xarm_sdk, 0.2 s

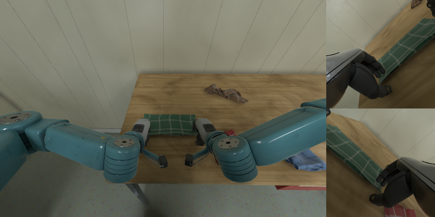R 462 -133 824, 26 0 -97, 97 -1 26, 32, tips 15 23 124, 21 71 125, 4 70 125. L 459 66 824, 25 0 -97, -97 2 -25, 31, tips 15 -24 124, 21 -71 125, 4 -70 125. Base. Head 0 45. Camera 210 0 1228, 71 0 -71, 0 -100 0
right.set_servo_cartesian([461.8, -133.2, 823.9, 165.0, 0.0, 89.3])
right.set_gripper_position(285)
right.move_thumb(14.8, 23.3, 124.3)
right.move_index(21.4, 70.5, 125.3)
right.move_middle(3.7, 70.4, 125.3)
left.set_servo_cartesian([459.1, 66.1, 824.0, -165.3, 0.1, -91.0])
left.set_gripper_position(279)
left.move_thumb(14.7, -24.0, 124.2)
left.move_index(21.4, -70.5, 125.5)
left.move_middle(4.0, -70.3, 125.2)
base.move(0.0, 0.0, 0.0)
head.move(0.0, 44.9)

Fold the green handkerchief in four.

right.set_servo_cartesian([461.5, -133.2, 825.7, 165.7, 0.0, 89.1])
right.set_gripper_position(288)
right.move_thumb(15.0, 22.9, 124.3)
right.move_index(21.3, 70.6, 125.3)
right.move_middle(3.8, 70.5, 125.3)
left.set_servo_cartesian([459.0, 66.1, 826.0, -165.8, 0.1, -91.0])
left.set_gripper_position(288)
left.move_thumb(14.8, -23.6, 124.3)
left.move_index(21.3, -70.6, 125.5)
left.move_middle(4.0, -71.4, 125.2)
